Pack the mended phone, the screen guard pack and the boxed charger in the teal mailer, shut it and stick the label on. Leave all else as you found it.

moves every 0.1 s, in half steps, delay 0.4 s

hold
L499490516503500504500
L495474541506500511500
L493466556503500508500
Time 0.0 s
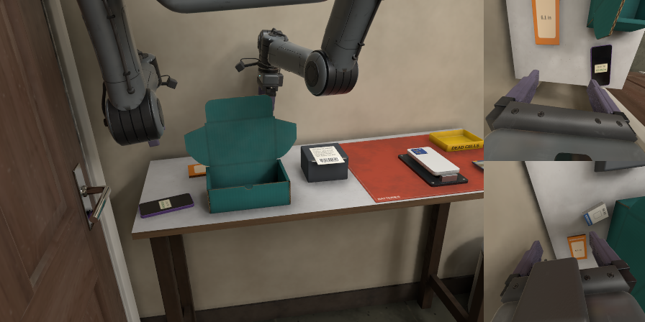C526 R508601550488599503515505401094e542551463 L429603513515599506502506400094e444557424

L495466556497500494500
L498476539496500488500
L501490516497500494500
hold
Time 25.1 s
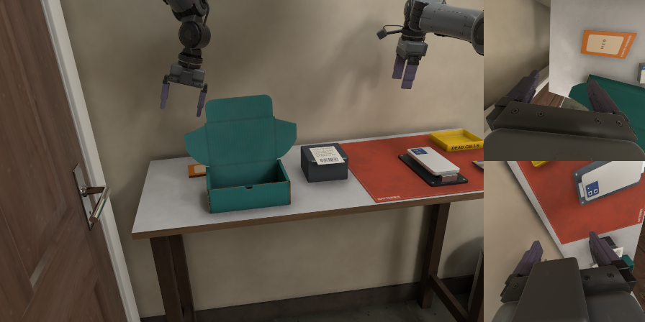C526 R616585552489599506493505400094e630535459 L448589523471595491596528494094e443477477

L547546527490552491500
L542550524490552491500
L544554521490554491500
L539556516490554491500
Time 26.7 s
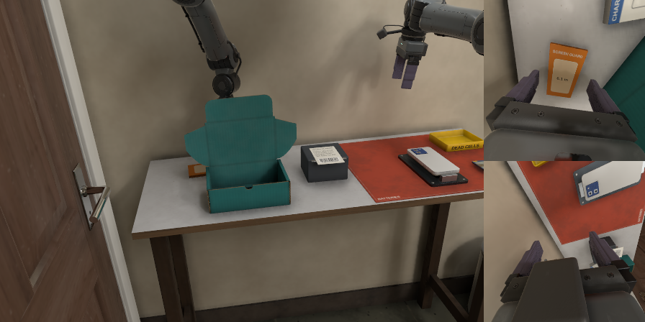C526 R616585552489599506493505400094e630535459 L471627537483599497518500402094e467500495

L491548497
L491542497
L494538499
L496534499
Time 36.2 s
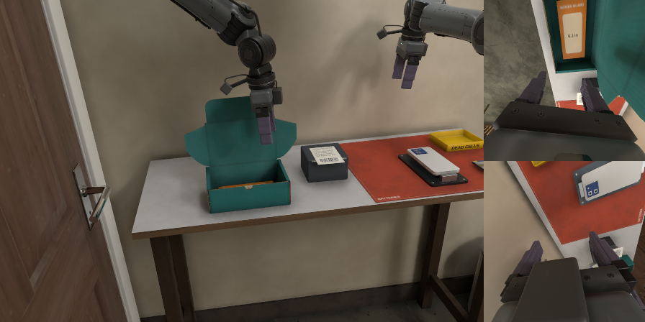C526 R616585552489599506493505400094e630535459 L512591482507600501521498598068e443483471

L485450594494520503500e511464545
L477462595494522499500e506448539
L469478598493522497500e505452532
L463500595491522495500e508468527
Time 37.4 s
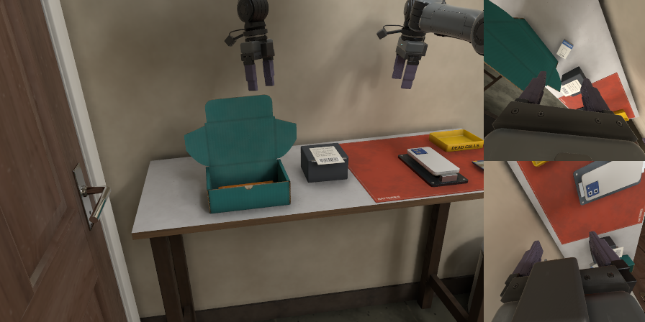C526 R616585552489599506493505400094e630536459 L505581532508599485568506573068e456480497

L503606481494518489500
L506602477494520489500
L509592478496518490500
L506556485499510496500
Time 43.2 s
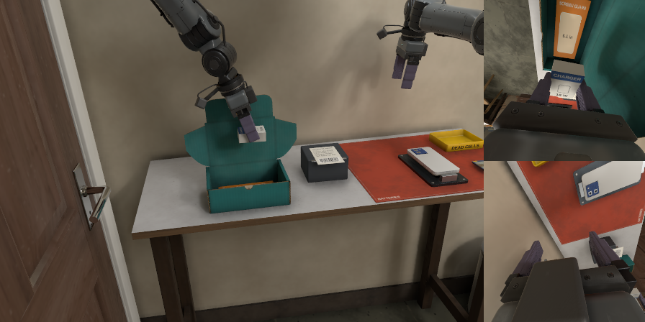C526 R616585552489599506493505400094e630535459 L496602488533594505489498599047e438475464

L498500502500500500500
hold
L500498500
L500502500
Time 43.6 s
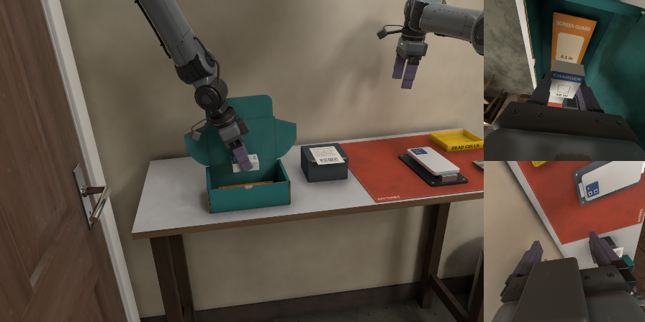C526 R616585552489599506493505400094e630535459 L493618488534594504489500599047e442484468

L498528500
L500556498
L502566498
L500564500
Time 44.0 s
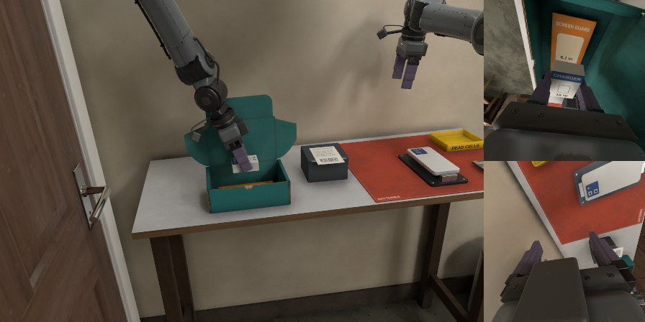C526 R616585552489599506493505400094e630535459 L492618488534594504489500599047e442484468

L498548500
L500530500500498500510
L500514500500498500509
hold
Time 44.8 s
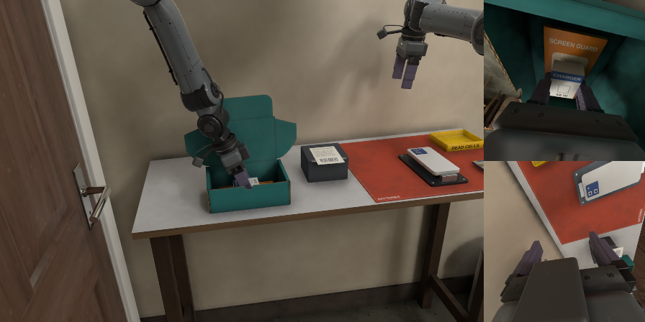C526 R616585552489599506493505400094e630535459 L492635488534594504488500599047e449498471

hold
L500464500
L498426500500500502474
L496408499503500506500
L501412492508502509500
L506440477515502520500
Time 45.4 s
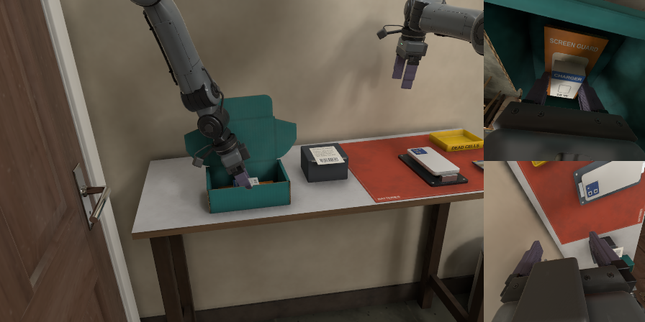C526 R616585552489599506493505400094e630536459 L493634488535594504488500599056e448495471

L510472462521500527500
L525498443508500511500
L535514440492500487500e507516503
L535526454484500478500
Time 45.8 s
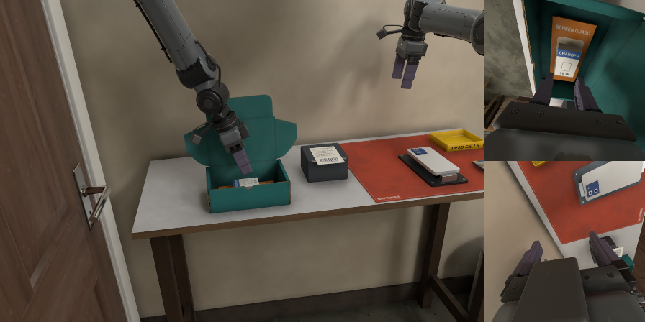C526 R616585552489599506493505400094e630535459 L492616487528596508489495599030e440481465

L531530469484500478500
L519520481490500485500
hold
hold
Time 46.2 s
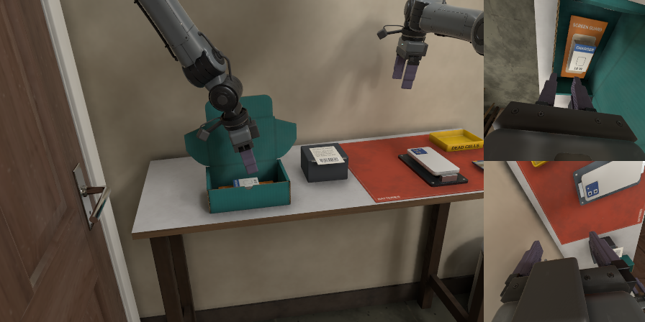C526 R616585552489599506493505400094e630535459 L498616475526596510489493599030e441484465

hold
L508516501
L514534500
L518538499
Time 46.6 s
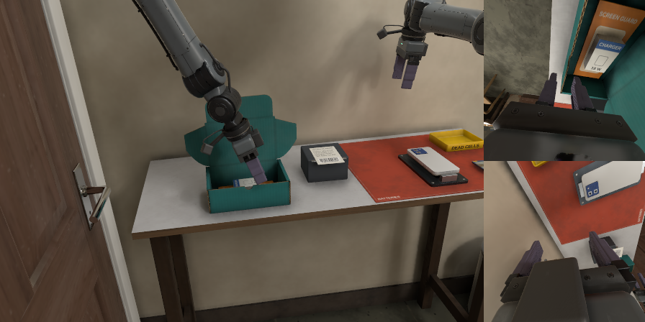C526 R616585552489599506493505400094e630535459 L501619472534594504489500599030e442487466

L514534502
L511532502
L511530502
L506518501
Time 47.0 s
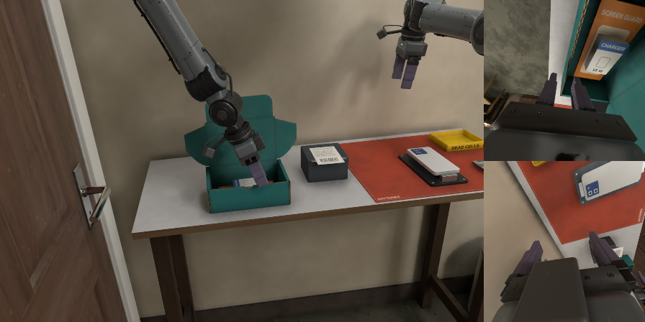C526 R616585552489599506493505400094e630535459 L503624472534594504489500599030e445492467

hold
L498500500
L500500500500500500470
hold
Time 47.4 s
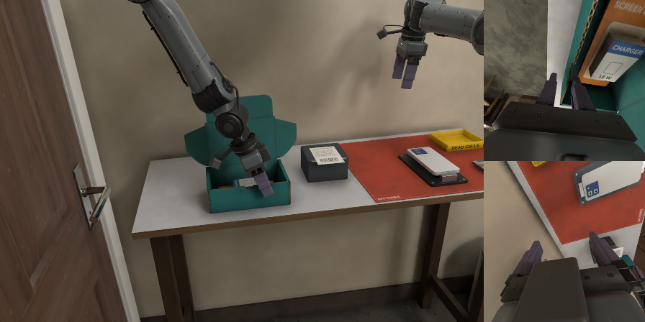C526 R616585552489599506493505400094e630535459 L506631473535594504489500599030e448498468

hold
hold
hold
hold
hold
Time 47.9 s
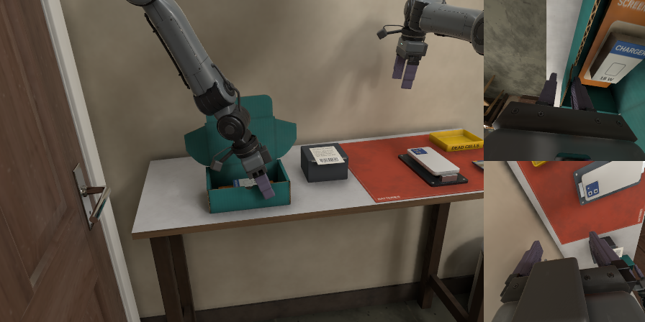C526 R616585552489599506493505400094e630535459 L506631473534594504489500599028e448498468

hold
hold
hold
L524500522500506500500
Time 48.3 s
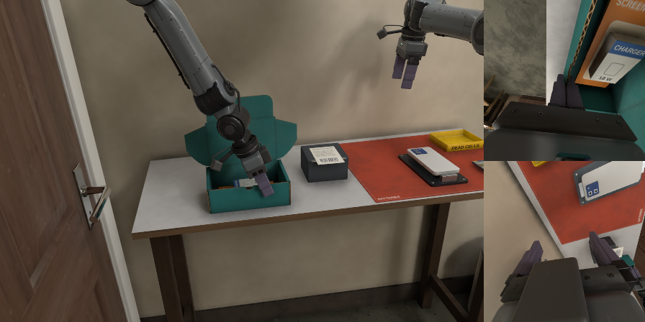C526 R616585552489599506493505400094e630535459 L506631473534594504489500599006e448498468

L549500543500510500500
L564500556500512500500
L554500546500512500522
L531500527
hold
L500500500
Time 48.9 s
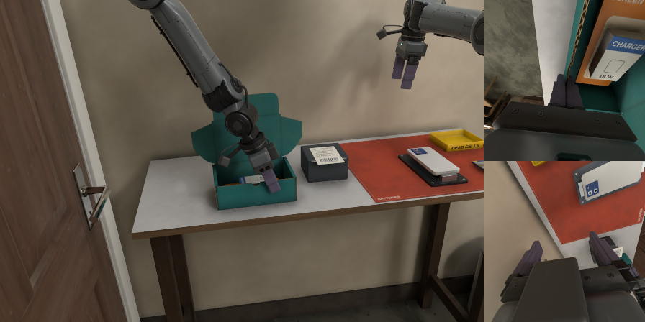C526 R616585552489599506493505400094e630535459 L515631480534594502495500600006e452501473

hold
hold
hold
hold
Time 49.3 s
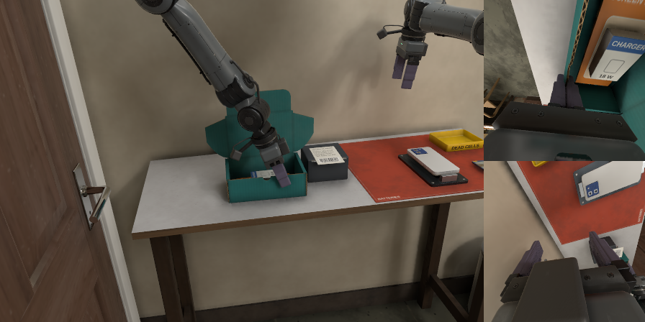C526 R616585552489599506493505400094e630535459 L518631484534594501498500600013e454502475

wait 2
L490470500
L480438499e465448496
L475424508511500504500
L486422514523500506500
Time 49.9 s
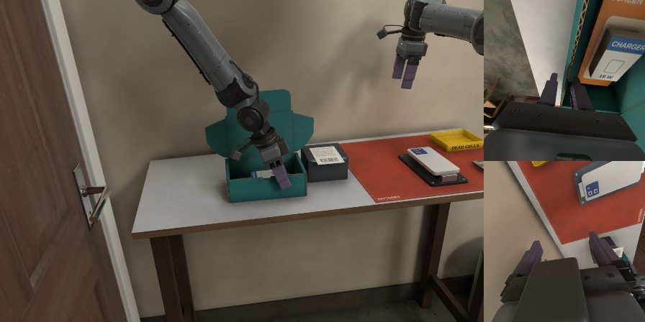C526 R616585552489599506493505400094e630535459 L518630483535594501498500600028e454502475

L506418521536502508500
L520414533544504509500
L530414536544502499500
L534418533540502487500
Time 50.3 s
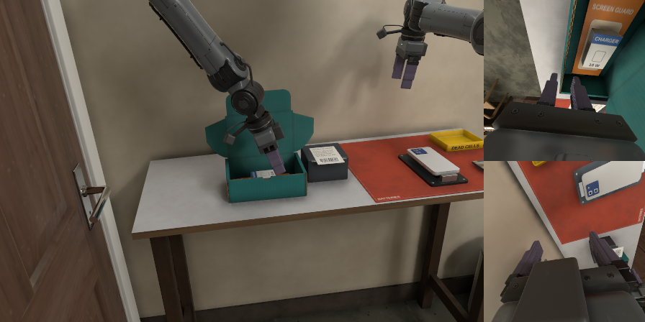C526 R616585552489599506493505400094e630535459 L514616485532594509498491600028e445490471

L529430532534502482500
L525446530526500484500
L515470518515500490500
L507490505
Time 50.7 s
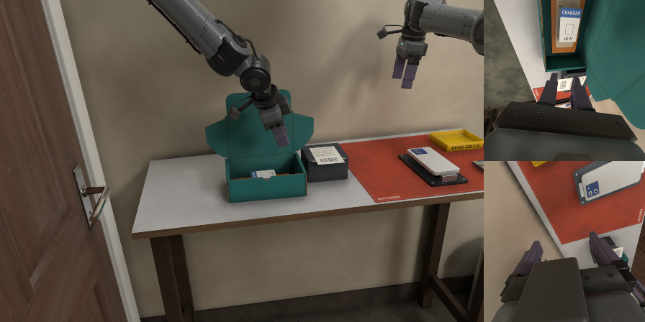C526 R616585552489599506493505400094e630535459 L520597492533587537499461592028e441484465

hold
hold
hold
hold
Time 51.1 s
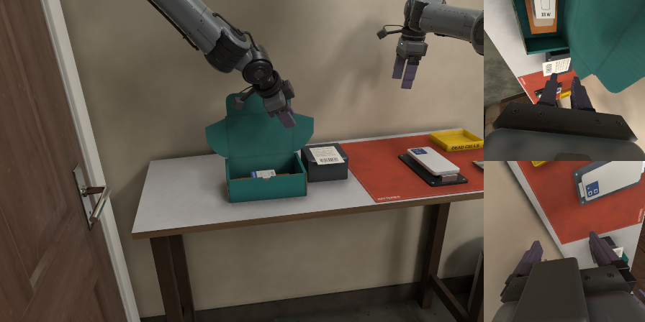C526 R616585552489599506493505400094e630535459 L523589496539579547496450587028e440482463

Le498502486
Le496504474
L500502498e496506472
Le496504478
Le497502482
Le498506478
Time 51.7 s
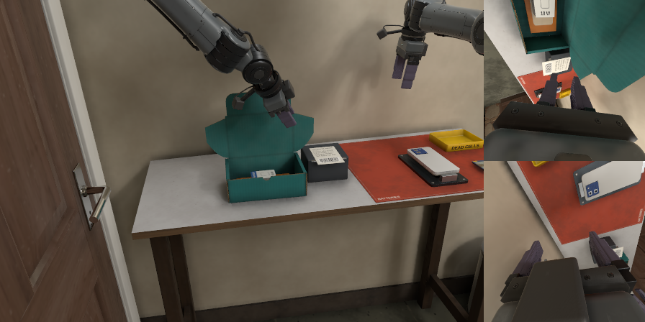C526 R616585552489599506493505400094e630535459 L524589496539579547496450587028e439483460

Le498506474
Le498504474
Le498504476
Le500506474
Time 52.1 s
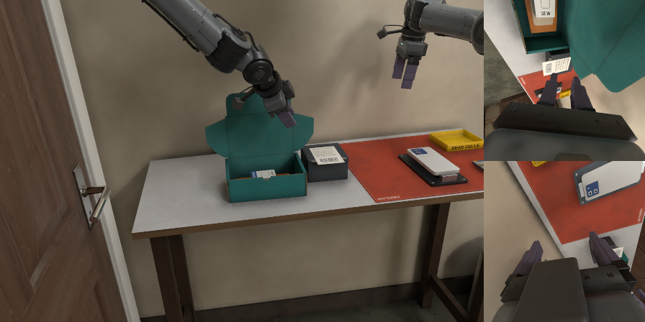C526 R616585552489599506493505400094e630535459 L523589496539579547496450587028e439484455

Le499506472
Le501508469
Le503510467
Le504510463
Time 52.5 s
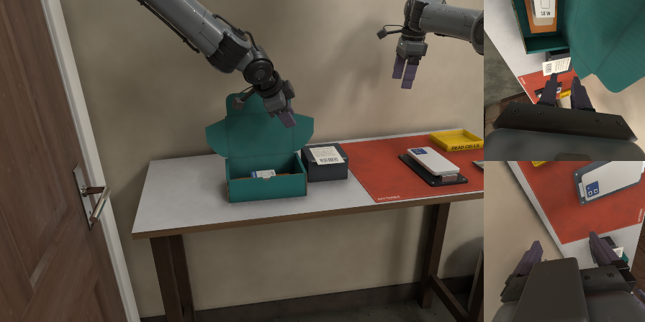C526 R616585552489599506493505400094e630535459 L523589496539579547496450587028e439485449

Le506512461
Le507512456
Le510514452
Le514518447
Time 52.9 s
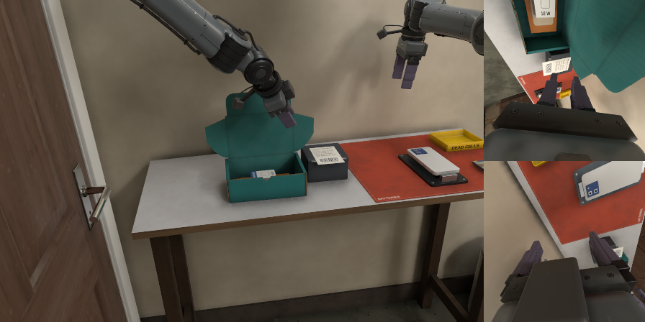C526 R616585552489599506493505400094e630535459 L523589496539579547496450587028e439487442

Le519520442
Le524522437
Le530526434
Le536528433
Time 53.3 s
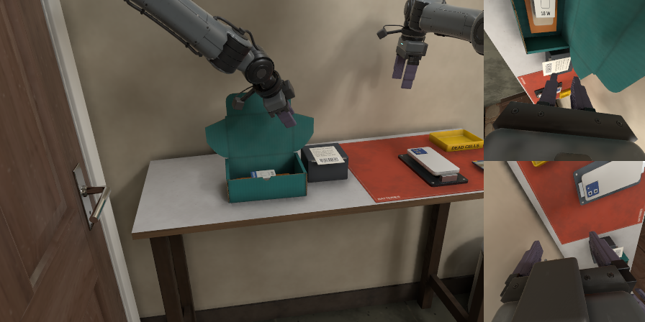C526 R616585552489599506493505400094e630535459 L523589496539579547496450587028e442490432

Le544530432
Le550532433
Le556534436
Le561534441
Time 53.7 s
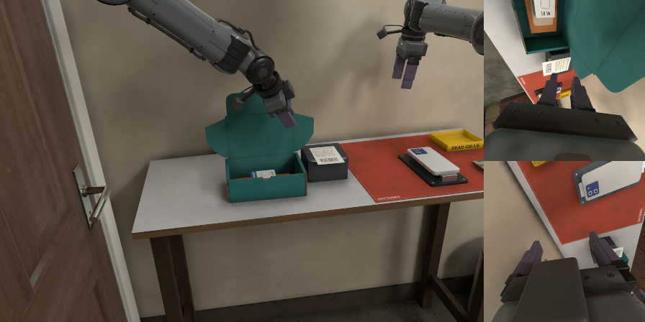C526 R616585552489599506493505400094e630535459 L523590496539579547496450587028e448496417

Le566536447
Le569534452
Le548522472
hold
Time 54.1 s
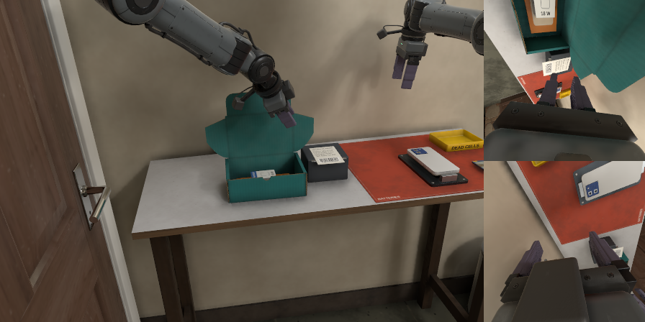C526 R616585552489599506493505400094e630535459 L523589496539579547496450587028e460503403

hold
hold
hold
B500504504
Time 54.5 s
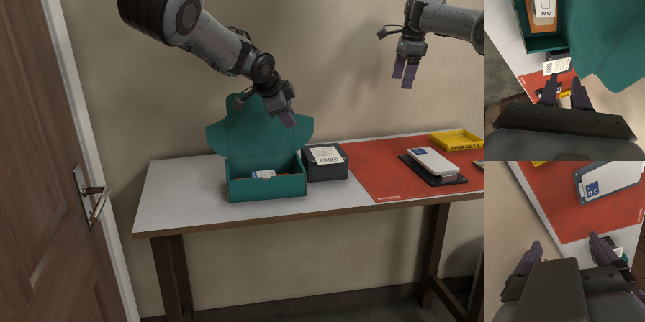C526 R616585552489599506493505400094e630535459 L524589496539579547496450587028e470508396

B499516516
B497531532
B496544545
B495552553
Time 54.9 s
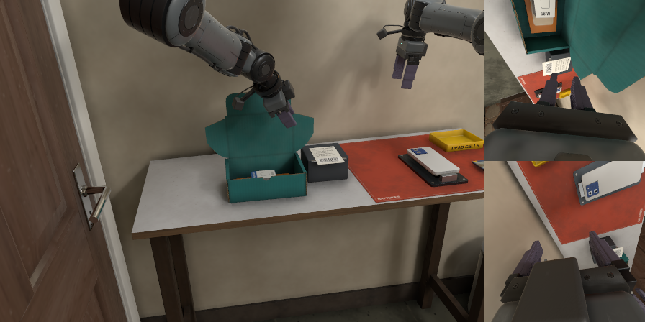C526 R615585552489599506493505400094e629535460 L523590496539579547496450587028e470508396

B495553554
B495548549
B497537538
B498521523
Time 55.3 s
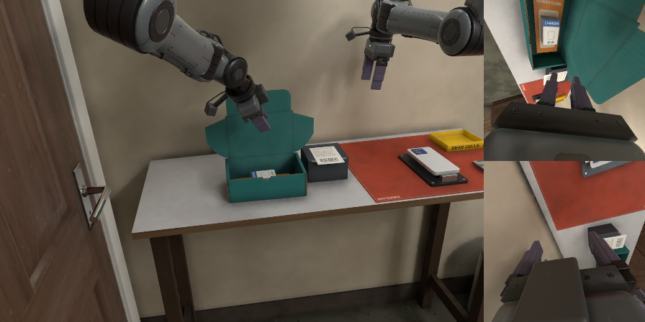C526 R575585556488599504508505400094e607535466 L492589487532579552483450585028e457508383

hold
hold
hold
hold
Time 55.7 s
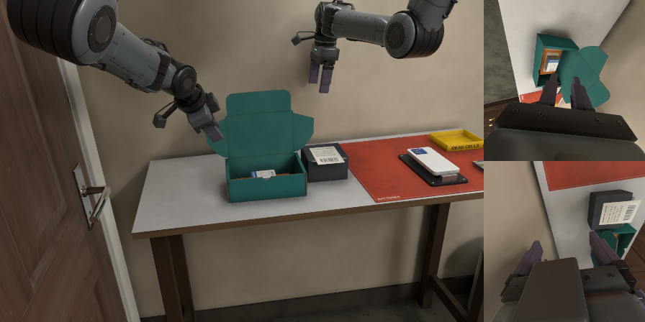C526 R548585555488599503518505402094e585535469 L472589478526579555475450583028e446508368

hold
hold
hold
R509492470506486499476 L488506516501492494540
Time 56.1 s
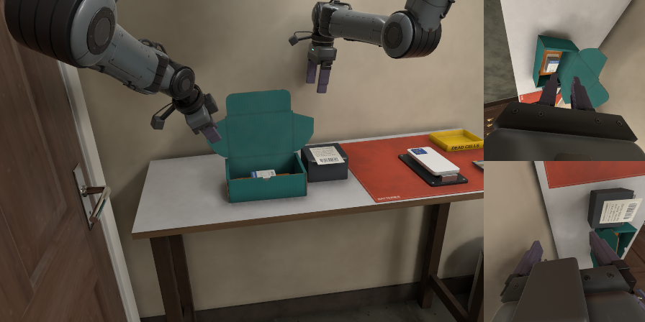C526 R550585555488599503517505402094e586535469 L474589478527579555475450583028e446508369

R521482440512472498500 L478512536502482486540
R526484421518462501500 L470518550503476479540
R522486422523458502500 L464522563502472475538
R518492422525456504500 L464528567501472467500
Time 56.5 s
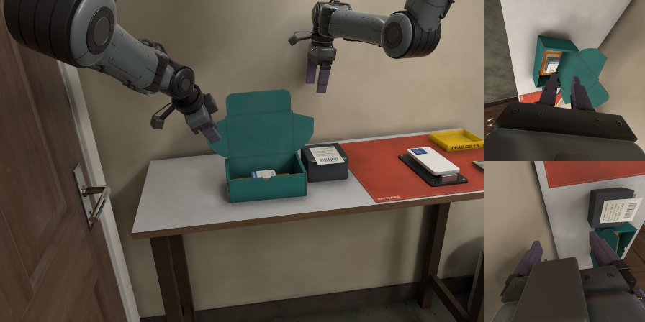C526 R550584553488599504522507403094e587537466 L473590480527578556472451582028e447509369

R515498429529456503500 L469530570498476464500
R510504436531458503500 L476530567496480462500
R509504442531458501500 L483528559496484464500
R508506448530460499500 L493524546495486470500
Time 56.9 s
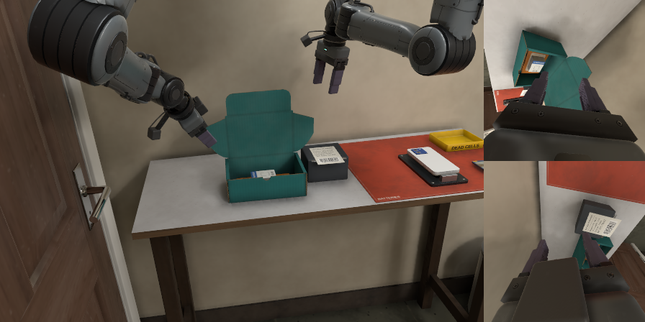C526 R555581536483597516550523416070e595541443 L465595492530572563447458573070e447517378

R507512456532460495500 L501518532496490476500
R506514465531460493500e549480441 L503510516498494486500
R503512471529460489500e569484460
R500512476528460485500e582488483
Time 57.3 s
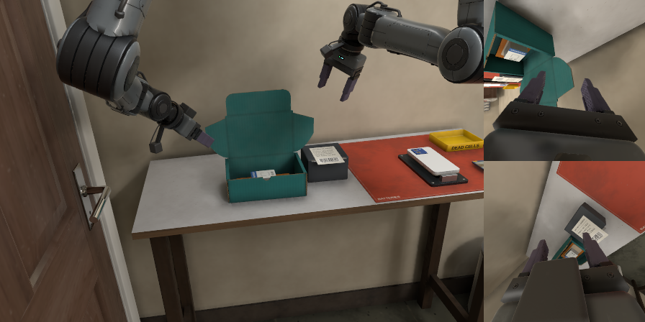C526 R557582521474590534575541448070e598538418 L462602506540564566427479565070e446526392

R497512480525460482500e587492502 L500500500
R493510485523460478500
R486508490518460475500
R480508489516460471500
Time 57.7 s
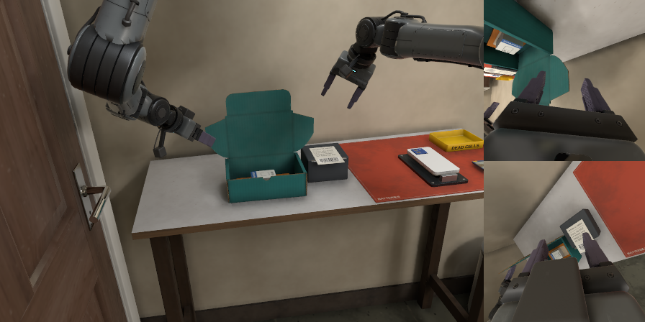C526 R558585515470584545590541483070e613534410 L462603507542563566425482564070e446527395

R474504492514460471500
R470502493509460470500
R467502495507460468500
R463506498505458469500
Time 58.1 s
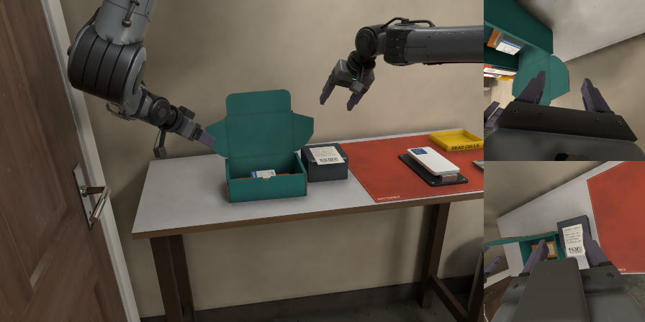C526 R555587513472583547596525513070e628534417 L462603507541563566426482564070e447527395

R464510500503458471500
R466518505504458473500
R469526509504458475500
R474530512503462481500
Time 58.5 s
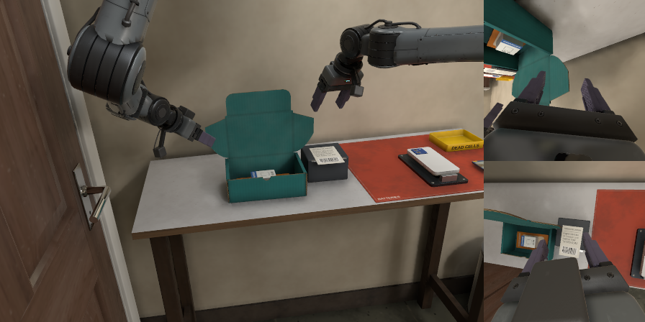C526 R547588512478587544588498548070e632536434 L462603507541563566426482564070e447527395

R482530513502470488500
R491520508501482494500
hold
hold
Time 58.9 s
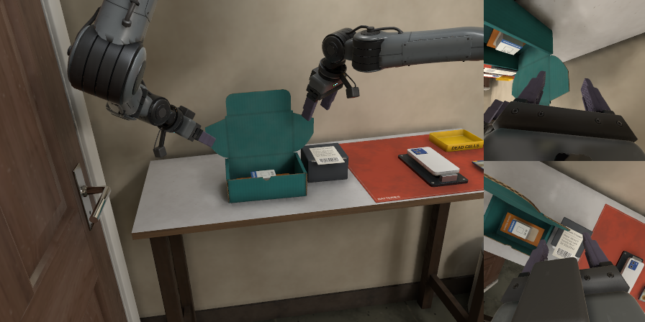C526 R541593513480589541570484569070e629537445 L462602508541563566426482564070e447527395

hold
hold
Le486492500
Le468482501
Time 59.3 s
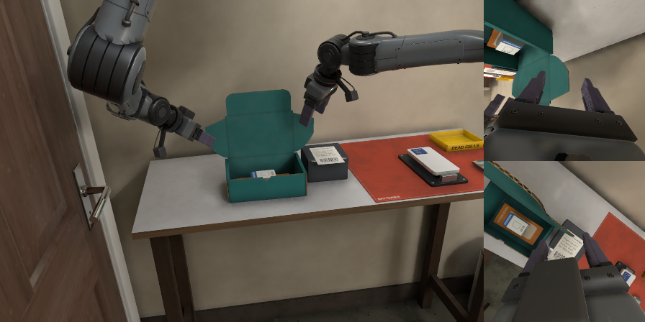C526 R540595514480589540564482575070e628538445 L462603507541563566426482564070e447527395

R500500500 Le458478503
Le464480504
hold
hold
R500504502 L502502502
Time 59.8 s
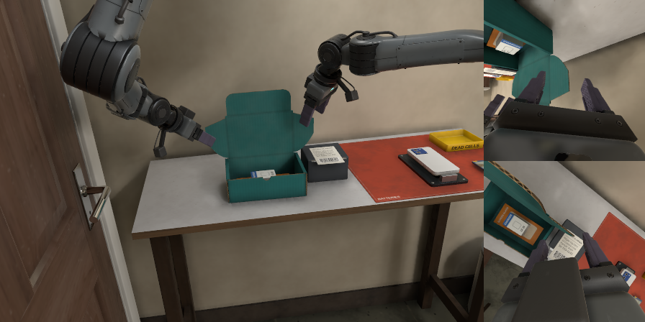C526 R540595514479589540564482574070e628538445 L462602508541563566426482564070e441524395

R497516509 L508512513
R494530515 L516522526500502500500
R495536517 L519524531
R492532515500502500492 L516522526500500500492
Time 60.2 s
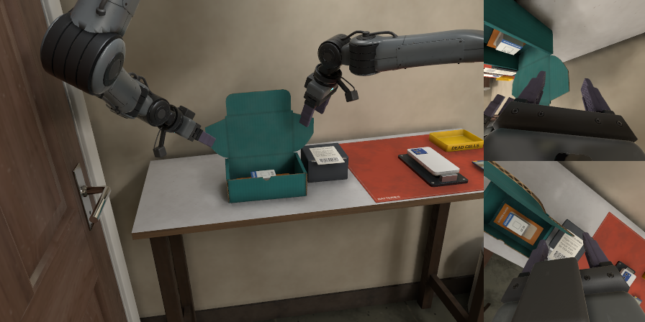C526 R540595514479589540564482574070e628538445 L462603507542563566426482564070e439523396

R495522505 L512516510500498500500
R495512495500504500480 L508510497500496500480
R495508483500506502500 L510506484500492498500
R494504479501508504472 L511504478500490498480
